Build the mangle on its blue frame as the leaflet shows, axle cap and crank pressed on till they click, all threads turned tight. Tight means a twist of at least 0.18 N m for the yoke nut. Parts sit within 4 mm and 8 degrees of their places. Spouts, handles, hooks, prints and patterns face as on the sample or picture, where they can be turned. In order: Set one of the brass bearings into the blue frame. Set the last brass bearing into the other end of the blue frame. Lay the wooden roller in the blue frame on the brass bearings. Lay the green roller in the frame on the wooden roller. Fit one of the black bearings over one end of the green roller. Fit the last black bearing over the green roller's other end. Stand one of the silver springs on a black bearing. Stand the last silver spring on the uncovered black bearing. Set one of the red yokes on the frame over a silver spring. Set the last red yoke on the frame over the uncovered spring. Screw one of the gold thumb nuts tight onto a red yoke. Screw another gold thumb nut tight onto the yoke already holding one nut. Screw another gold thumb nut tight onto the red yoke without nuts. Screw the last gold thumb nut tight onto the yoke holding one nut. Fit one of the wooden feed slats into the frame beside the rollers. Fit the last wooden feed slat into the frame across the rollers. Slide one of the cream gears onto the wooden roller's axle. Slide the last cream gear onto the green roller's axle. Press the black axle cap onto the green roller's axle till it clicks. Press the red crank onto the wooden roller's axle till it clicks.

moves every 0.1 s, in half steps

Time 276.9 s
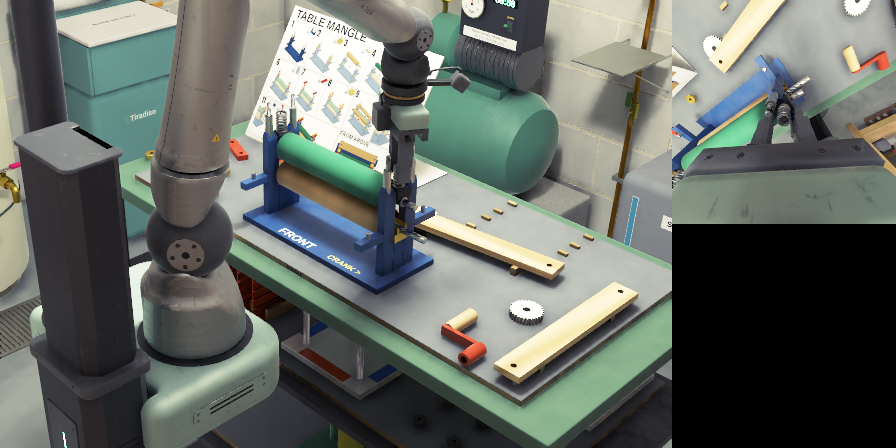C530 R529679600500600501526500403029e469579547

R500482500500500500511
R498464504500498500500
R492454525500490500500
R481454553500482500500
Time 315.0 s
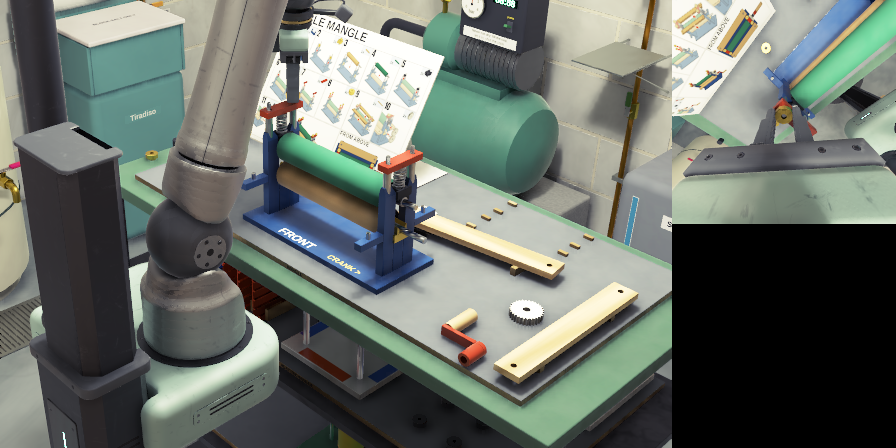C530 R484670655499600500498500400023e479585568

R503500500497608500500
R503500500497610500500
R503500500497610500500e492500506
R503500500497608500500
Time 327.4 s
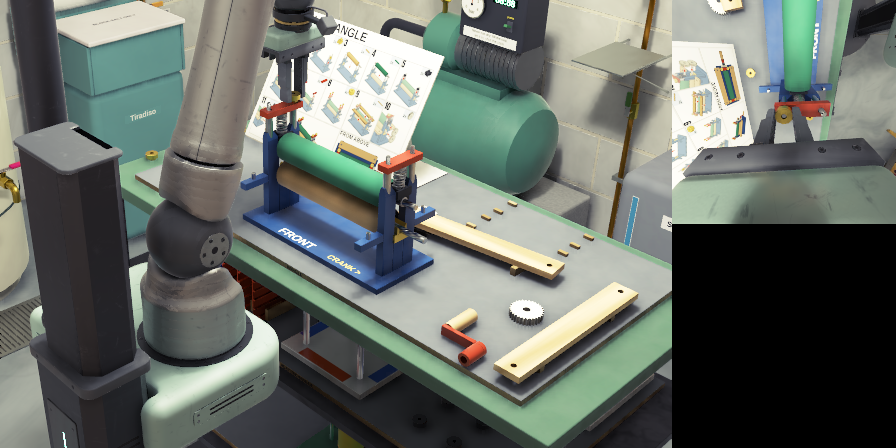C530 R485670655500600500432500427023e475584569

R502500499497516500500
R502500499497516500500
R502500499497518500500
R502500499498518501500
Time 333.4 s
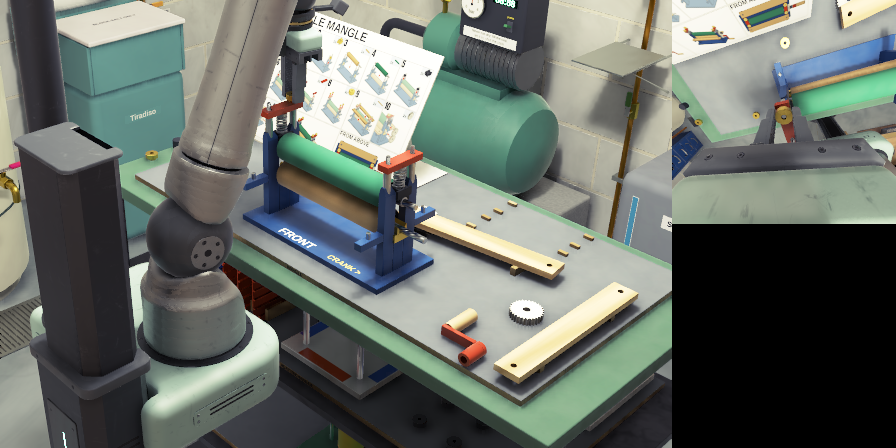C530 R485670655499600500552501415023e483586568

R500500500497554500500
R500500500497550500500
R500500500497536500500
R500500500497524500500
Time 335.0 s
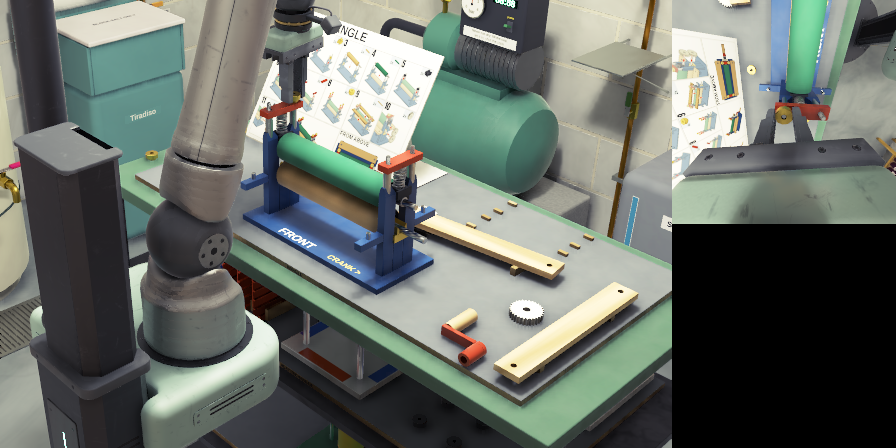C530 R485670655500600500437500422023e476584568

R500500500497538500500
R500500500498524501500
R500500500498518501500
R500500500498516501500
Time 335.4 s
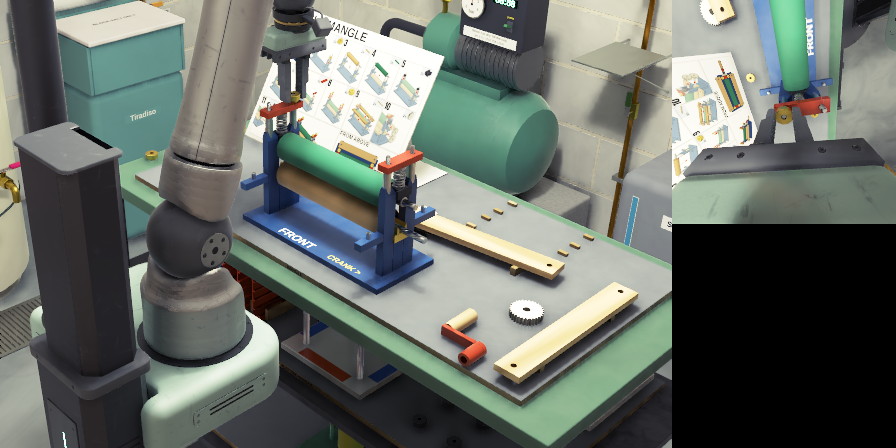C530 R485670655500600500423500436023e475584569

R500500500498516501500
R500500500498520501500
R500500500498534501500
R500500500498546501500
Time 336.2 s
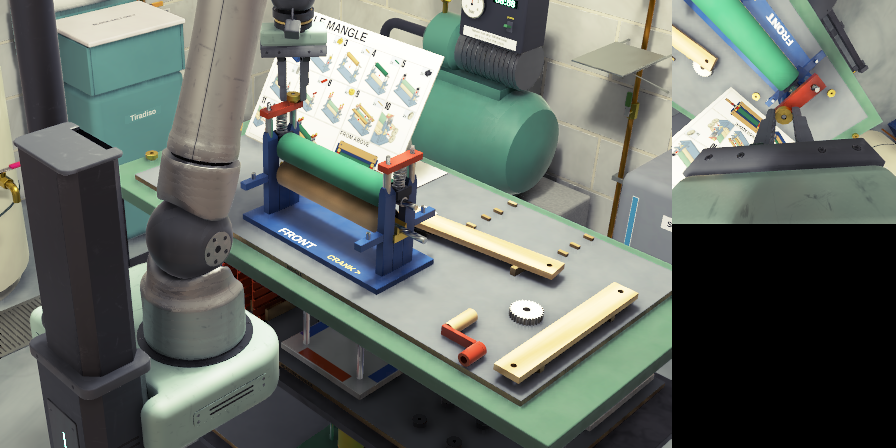C530 R485670655500600500401500488023e473584569

R501498502498530501500
R501498502498510501500
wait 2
R500500500500500500500
hold
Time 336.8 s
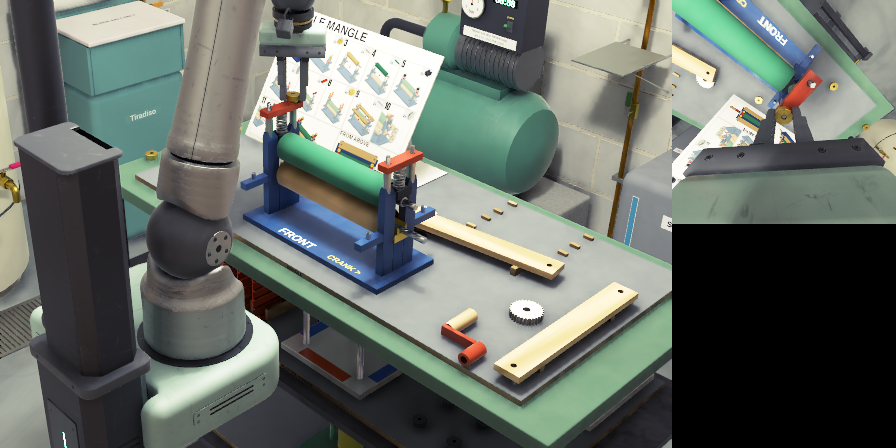C530 R485670655500600500400500503023e472584569

hold
hold
R500500500500500500510
hold
hold
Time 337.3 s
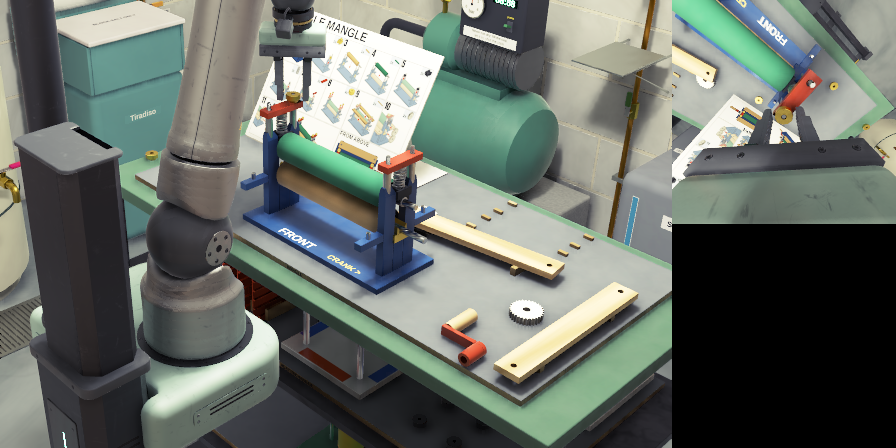C530 R485670655500600500400500503033e472584569

hold
R500500500500496500500
R500500500498462501500
R500500500498422501500
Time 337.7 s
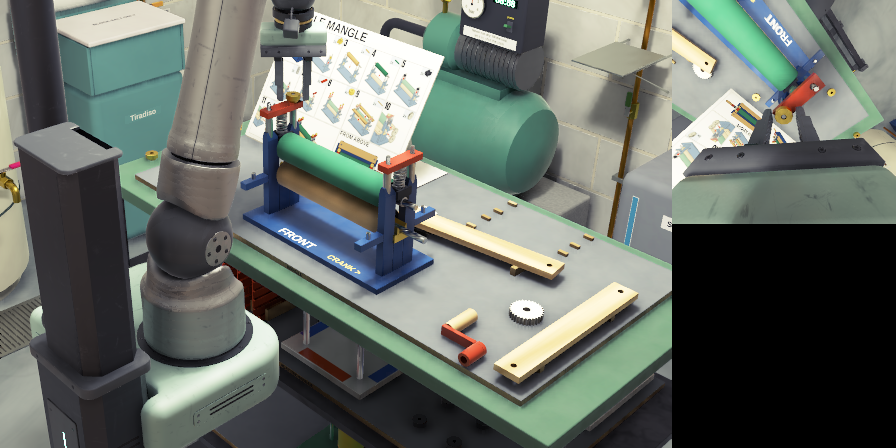C530 R485670655500600499402499482033e472584570

R501500502501404502500
R500498500501398502500
R500500500500398500500
R500500500500398500500e519504498
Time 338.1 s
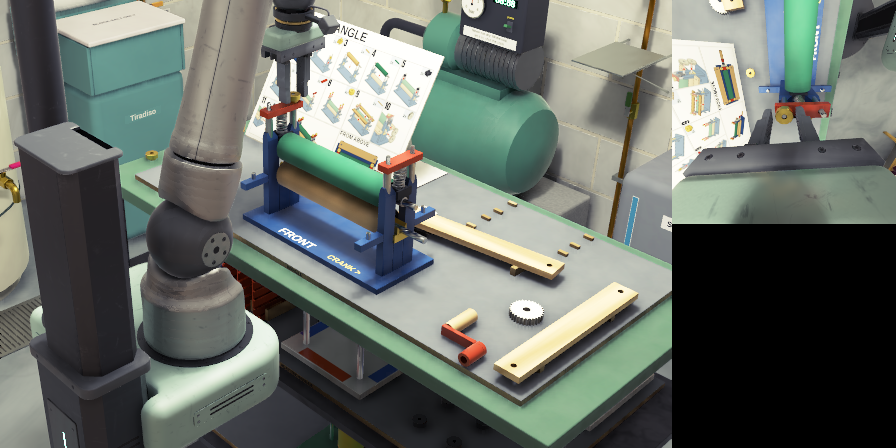C530 R485670655500600499442499418033e474584569

R500500500500398500500
R502500499501398502500
R498500501501396502500
R500500500500398500500
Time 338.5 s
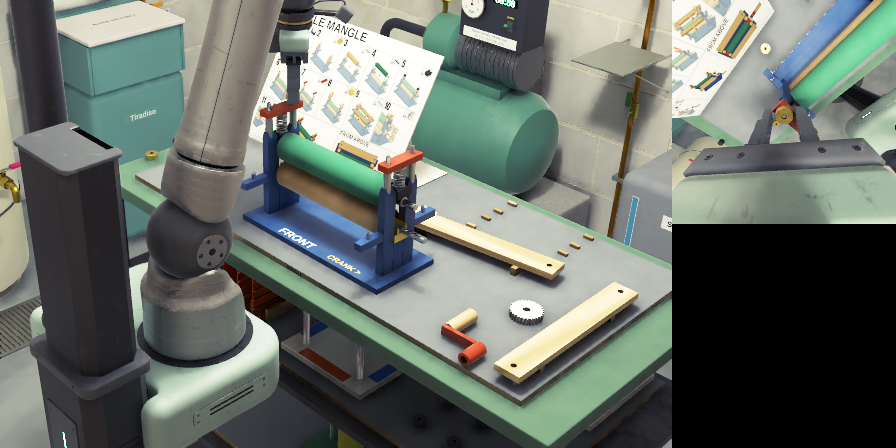C530 R485670655500600500518500402033e478585569

R500500500500398500500e524506498
R500500500500398500500
R502500499498398501500
R500500500498398501500
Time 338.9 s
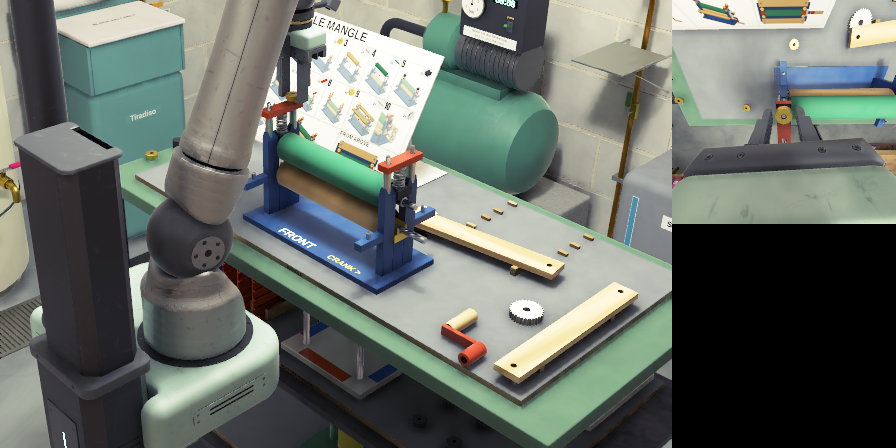C530 R485670655500600499576500435033e483586568

R500502500501398502500
R500502500501402502500e530510496
R500500500500434500500
R501500502500474500500
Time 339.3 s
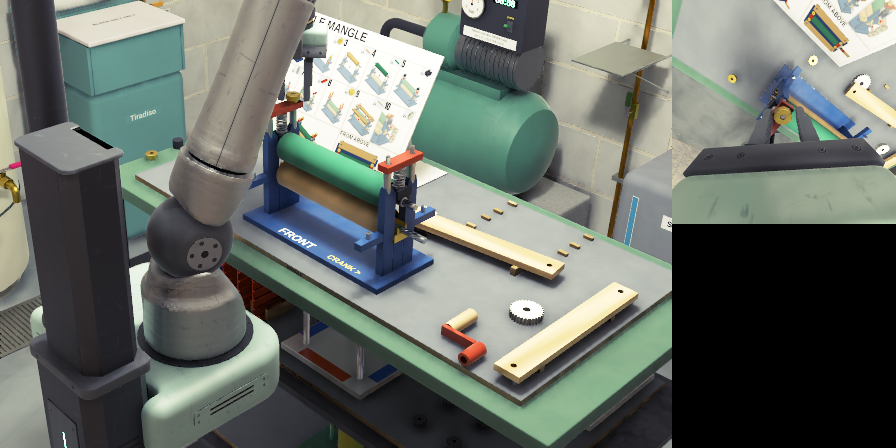C530 R485670655500600499600500498033e489588568

hold
hold
R500500500500500500467
hold
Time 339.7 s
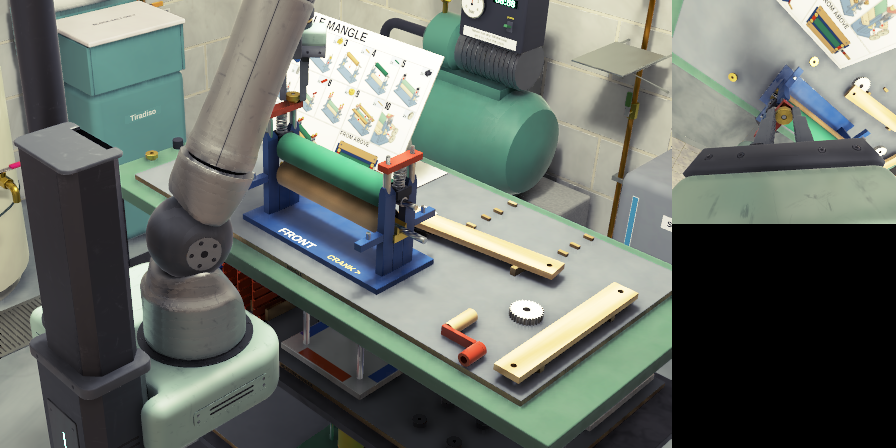C530 R485670655499600499600500499023e489588568

hold
hold
R500500500500502500500
R500500500500520500500
R500500500500542500500
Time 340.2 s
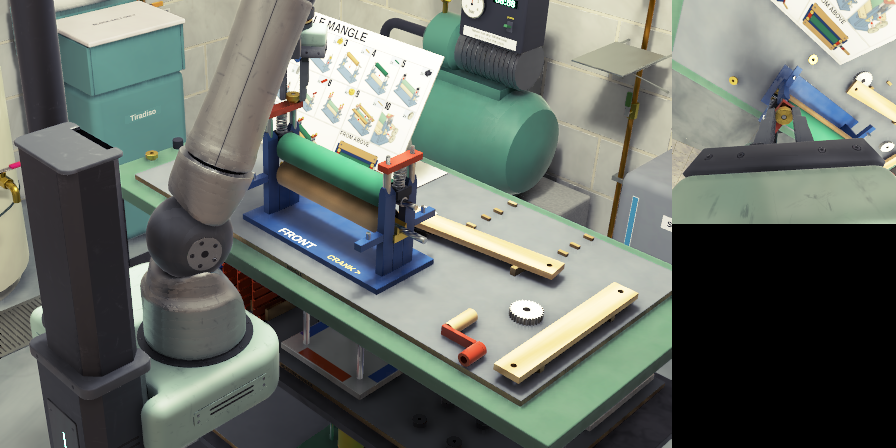C530 R485670655499600499599501488023e488588568

R500500500500552500500
R500500500500554500500
R500500500499554498500
R500500500499554498500
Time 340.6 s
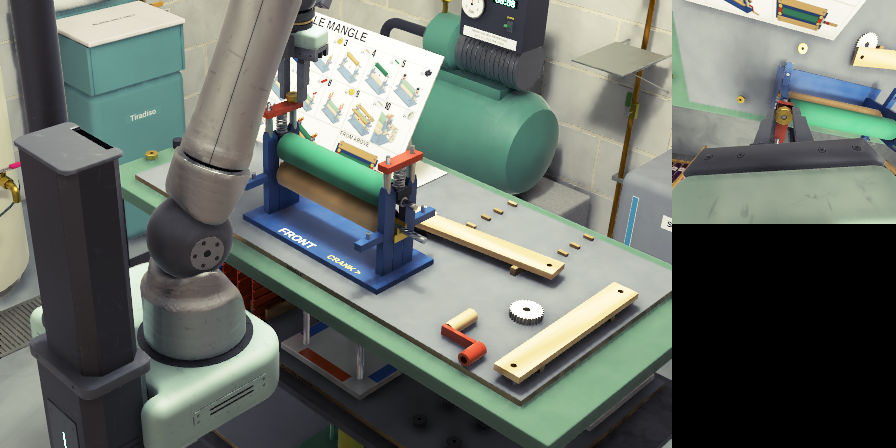C530 R485670655499600500586501449023e484587568

R500500500499554498500
R500500500499554498500
R500500500500488500500
R500500500500466500500
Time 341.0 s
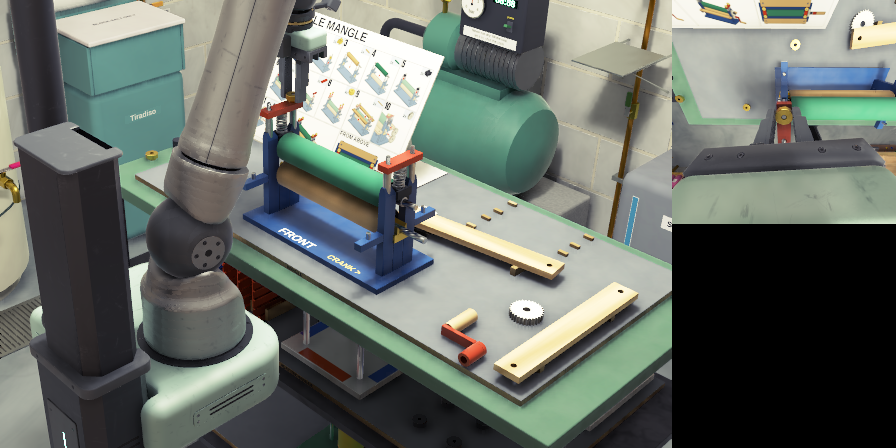C530 R485670655499600500580500440023e482586568

hold
hold
hold
R500500500500508500500
R500500500500516500500
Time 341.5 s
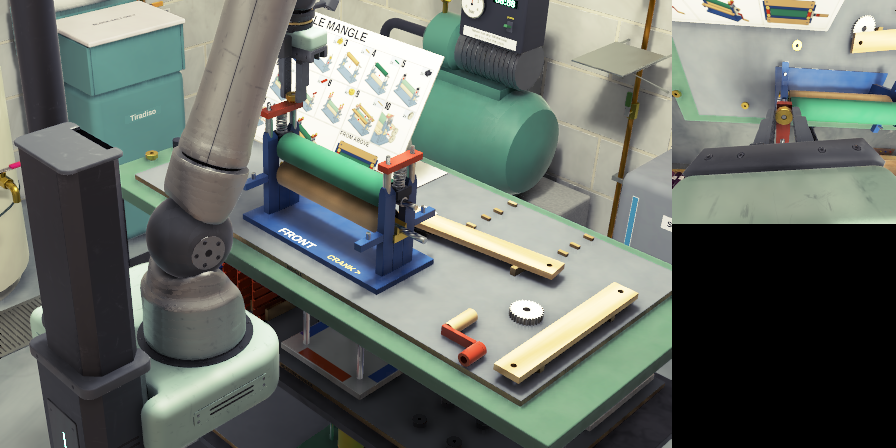C530 R485670655499600500579500439023e482586568

R500500500500514500500
R500500500500508500500
hold
hold
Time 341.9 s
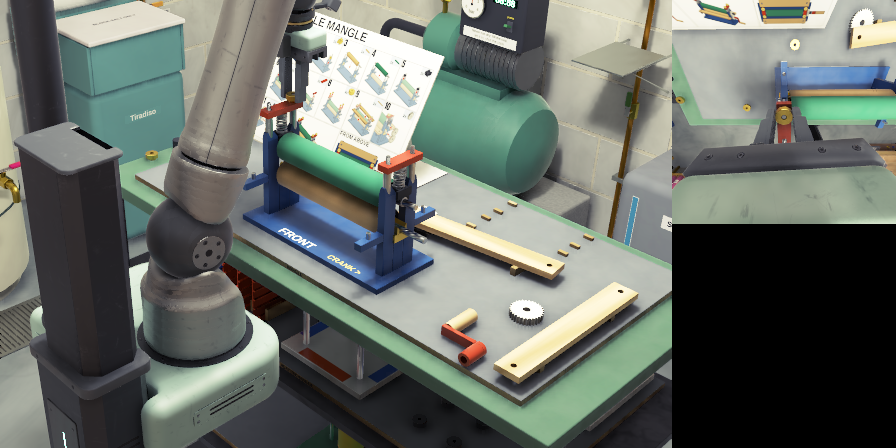C530 R485670655499600500576500435023e482586568

R500500500500502500510
hold
hold
R500500500500502500500
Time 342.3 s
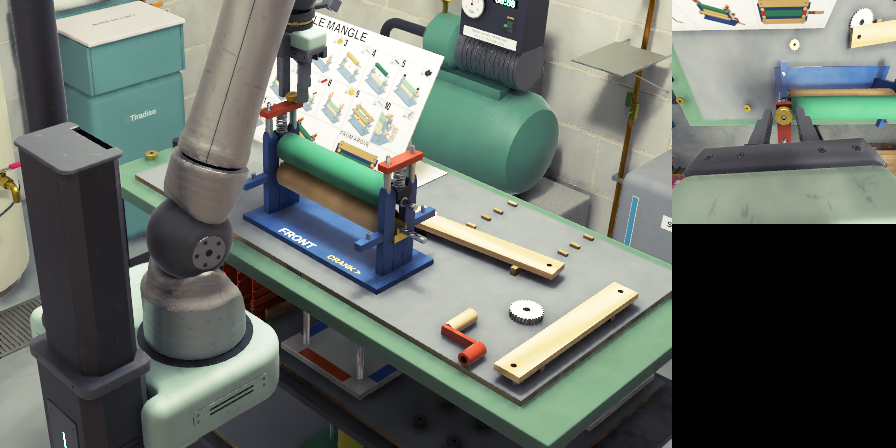C530 R485670655499600500576500435033e482586568

hold
hold
R497480503500500500508
R489460509500498500500
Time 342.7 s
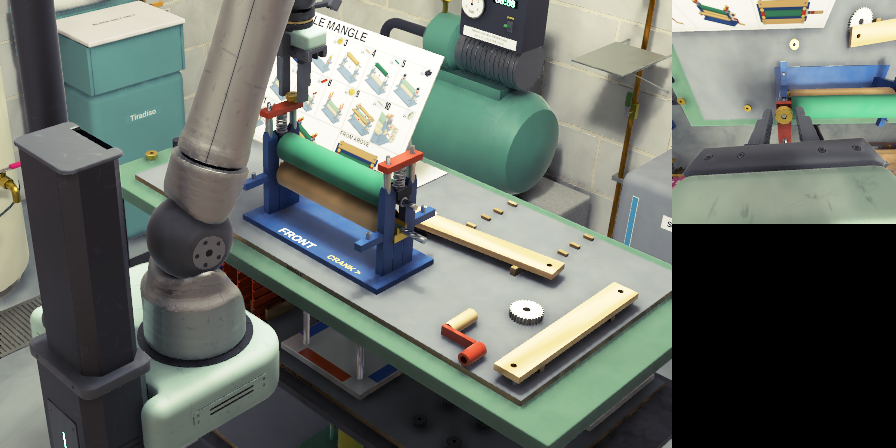C530 R485669655499600500575500434033e481586568

R463456527500490500500
R433464548500484500500
R416484562500480500500e508524558
R410504567500480500500e508534573
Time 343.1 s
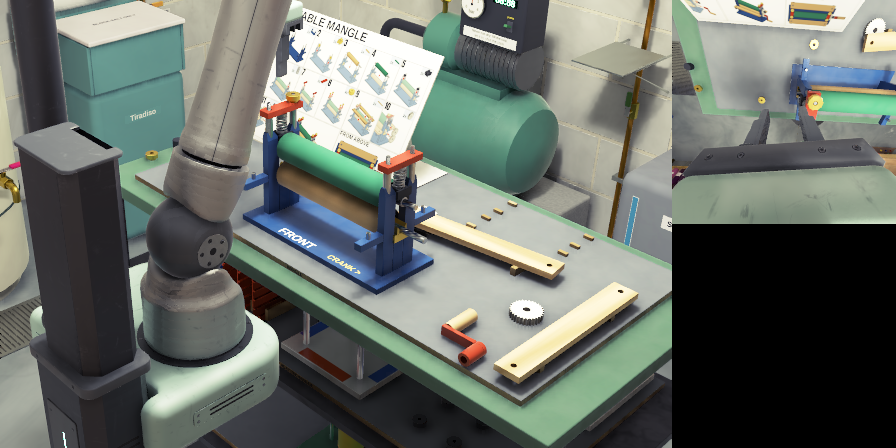C530 R472661664499600500582500443041e481588575

R409522568500480500500e497538579
R407532567500480500500e488542581
R412542566500480500500e484546582
R416550565503480500500e477550580
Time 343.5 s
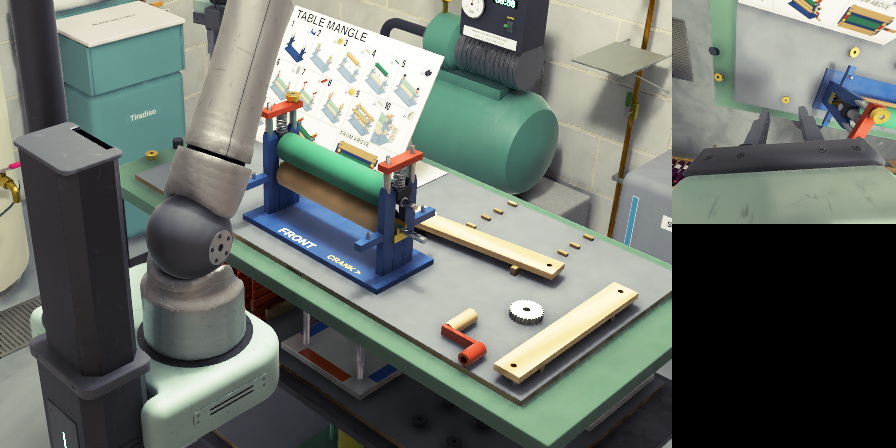C530 R452668679500600499590500456041e479598594

R418558561503480500500e473552575
R421564555503480500500
R426572554500480500500
R429578552500480500500
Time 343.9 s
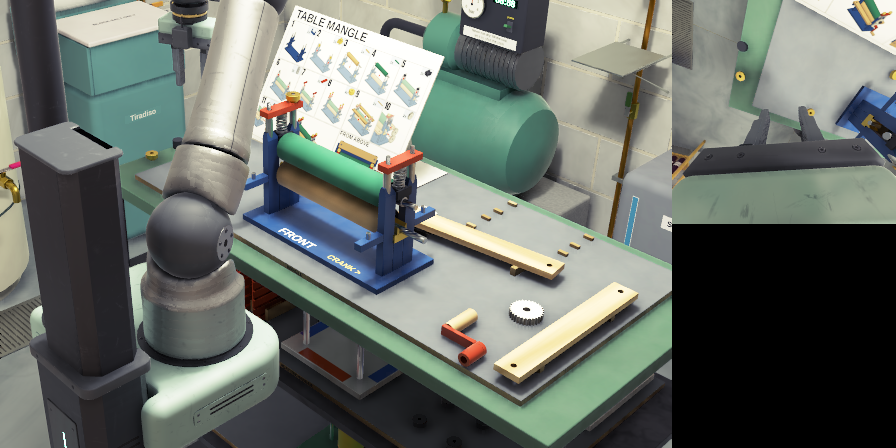C530 R434682692500600499596500470041e471611611

R433584551503480500500
R439586546503480500500
R444592542500480500500
R449594538500480500500
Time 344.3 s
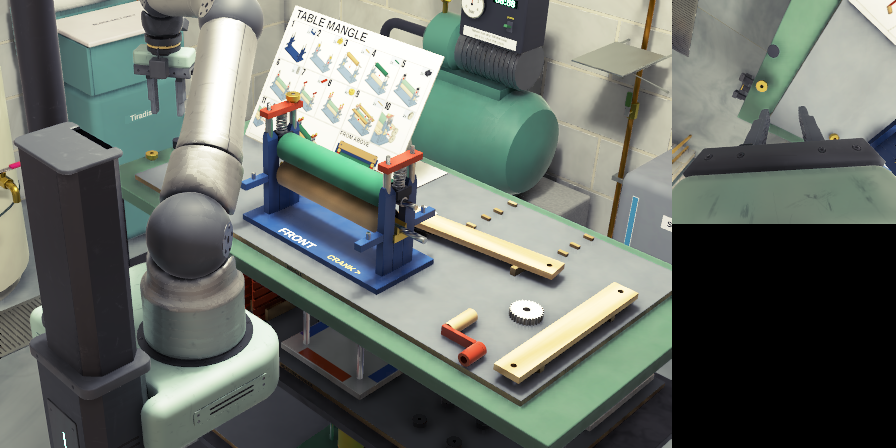C530 R421699701500600499599500484041e461627624

R457586532503482500500e468572536
R466572525503486500500
R478554518500490500500
R486534511500494500500
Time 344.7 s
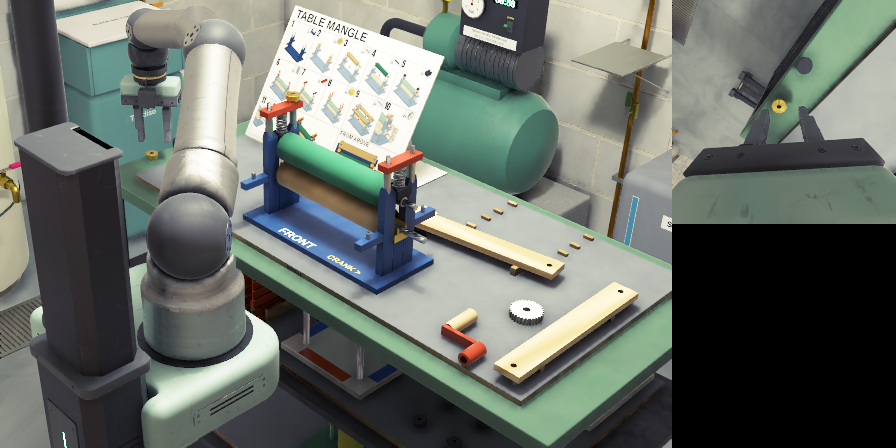C530 R412717707500600499600500496041e454641630

R494516505
hold
hold
hold
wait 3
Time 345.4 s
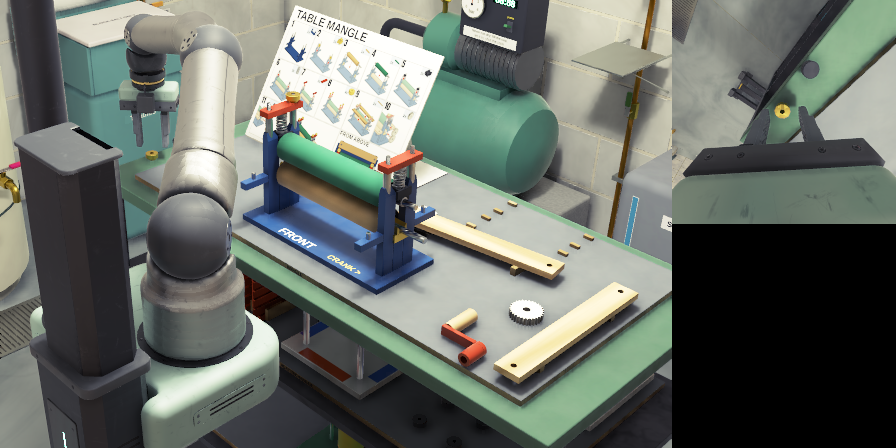C530 R411720708500600500600500498041e453643630

R499514498500498500500
R496526495503496500500
R496530495
R497522497500498500500
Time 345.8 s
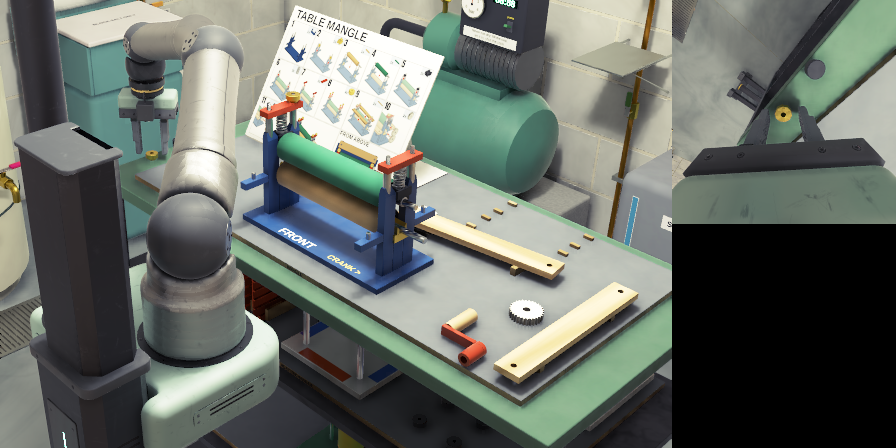C530 R410724708500600501600500500041e454643631

R497514497
hold
hold
hold
R500500500500500500460
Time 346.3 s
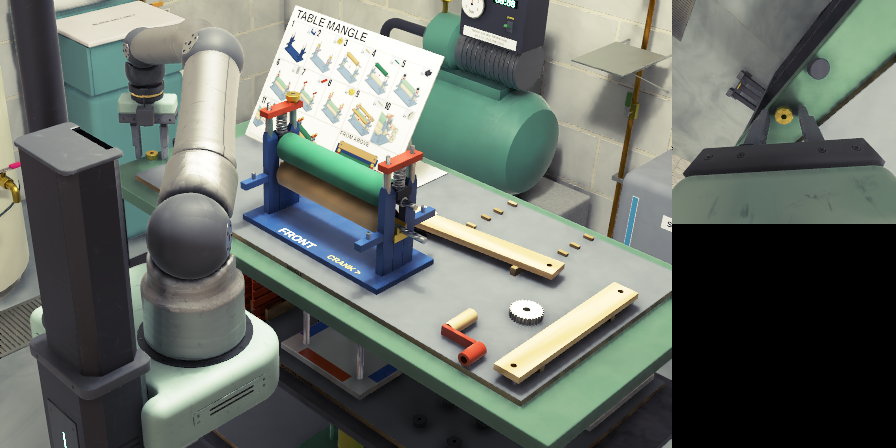C530 R410726707500600500600500500041e453644631

hold
hold
hold
hold
hold
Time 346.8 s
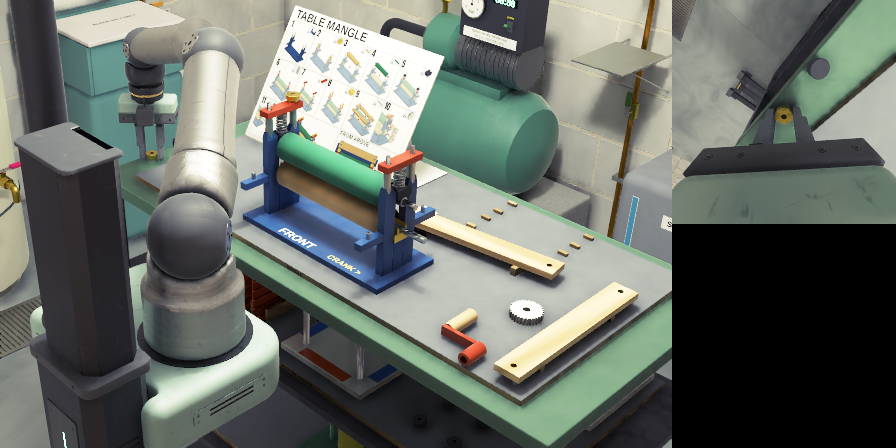C530 R410726707500600500600500500025e453644631

R502480499500496500500
R508458494500488500500
R521434481500468500500
R533418468500448500500
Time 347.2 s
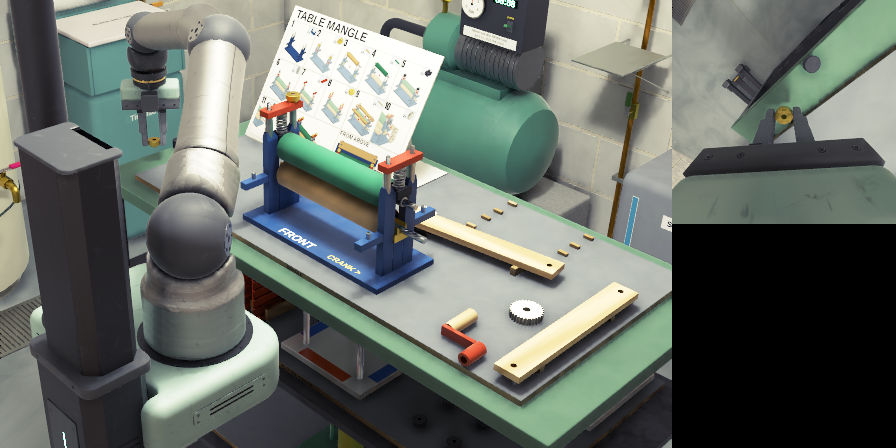C530 R413715704500600501598500518025e457638629

R543410458500436500500e564432464
R548412451500432500500e568436461
R553416447499432498500e566440455
R556420445499432498500
